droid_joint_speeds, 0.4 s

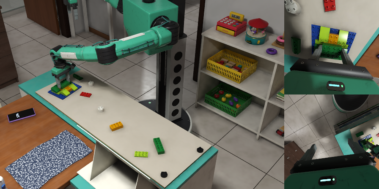R joints 110 77 -82 125 -70 109 -128, 402 -374 325, -1 0 -100, 0 100 0, 110. L joints 91 7 -108 75 96 -74 1, 628 -39 59, 0 1 -100, 91 40 0, 63. Torso joints 568. Base. Camera 1081 1679 1224, -40 -70 -59, -86 51 -1

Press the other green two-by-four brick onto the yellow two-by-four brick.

[0.00, -0.01, 0.00, -0.01, 0.00, 0.00, -0.01, 0.00, -0.02, -0.01, 0.00, -0.02, -0.01, 0.00, -0.01, 0.52, -0.001, 0.000, 0.000, 0.000]
